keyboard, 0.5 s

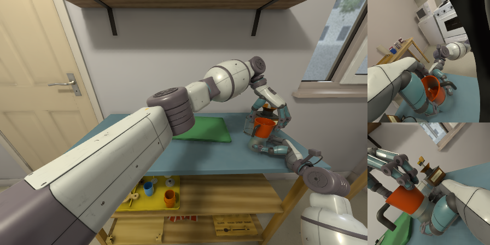R 382 383 502, -70 20 69, 70 -1 71, 66, tips 22 13 153, 34 96 154, 9 101 155. L 375 275 507, 1 100 -1, -73 1 68, 85, tips 22 -5 153, 33 -110 155, 9 -110 155. Camera 1303, 0 47 88, 100 0 0

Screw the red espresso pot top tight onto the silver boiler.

R> x15 L> r21 q15 z4 thumb -1 1 0 index 0 -3 0 middle 0 -2 0
